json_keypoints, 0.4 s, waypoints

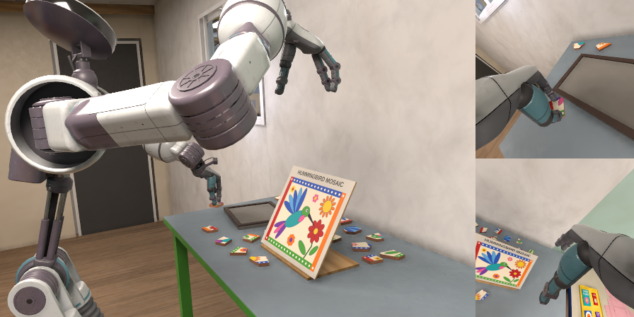R 648 -244 546, 0 0 -100, 100 0 0, 119, tips 21 -14 152, 30 130 154, 6 130 155. L 507 446 87, 10 -7 -99, -52 -86 0, 15, tips 21 -35 153, 23 -84 155, 9 -56 79. Base. Camera 221 -1223 538, 23 96 -16, 97 -24 -6
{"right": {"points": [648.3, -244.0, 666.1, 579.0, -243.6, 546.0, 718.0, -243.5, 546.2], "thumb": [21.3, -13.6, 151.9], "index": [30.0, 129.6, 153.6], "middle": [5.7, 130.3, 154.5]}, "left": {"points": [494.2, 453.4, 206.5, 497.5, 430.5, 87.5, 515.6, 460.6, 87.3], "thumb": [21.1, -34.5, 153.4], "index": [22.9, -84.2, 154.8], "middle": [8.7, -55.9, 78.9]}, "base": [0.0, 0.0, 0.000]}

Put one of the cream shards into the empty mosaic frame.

{"right": {"points": [648.4, -243.3, 666.1, 579.0, -243.3, 546.1, 718.0, -243.3, 546.2]}, "left": {"points": [545.0, 492.7, 205.6, 546.3, 469.7, 87.4, 563.7, 479.9, 87.4], "thumb": [23.2, -53.5, 147.4], "index": [25.8, -65.8, 149.9], "middle": [8.7, -55.0, 78.9]}, "base": [0.0, -0.1, 0.000]}
